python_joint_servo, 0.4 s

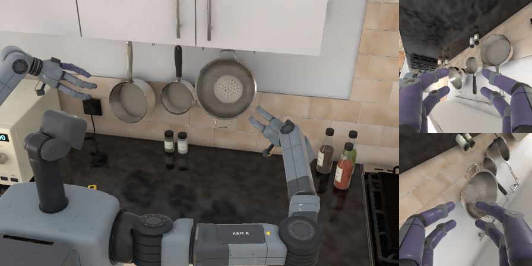R joints 76 84 -72 94 151 -25 -111, 794 -432 331, 84 52 -12, -33 68 66, 42, tips 22 -30 176, 22 31 176, -22 31 176, -22 -31 176. L joints 64 58 -30 108 98 -74 -100, 710 197 447, 50 -68 -55, 81 59 1, 69, tips 22 44 176, 22 -44 176, -22 -45 176, -22 44 176. Torso joints 693. Camera -757 -524 1274, 82 17 -55, 20 -98 0
right.servo_j([1.334, 1.462, -1.251, 1.642, 2.629, -0.429, -1.933])
right.gripper.move(0.042)
right.move_thumb(0.022, -0.030, 0.176)
right.move_index(0.022, 0.031, 0.176)
right.move_middle(-0.022, 0.031, 0.176)
right.move_ring(-0.022, -0.031, 0.176)
left.servo_j([1.118, 1.009, -0.517, 1.881, 1.704, -1.288, -1.747])
left.gripper.move(0.069)
left.move_thumb(0.022, 0.044, 0.176)
left.move_index(0.022, -0.044, 0.176)
left.move_middle(-0.022, -0.045, 0.176)
left.move_ring(-0.022, 0.044, 0.176)
torso.move(0.693)

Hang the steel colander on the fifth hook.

finish()
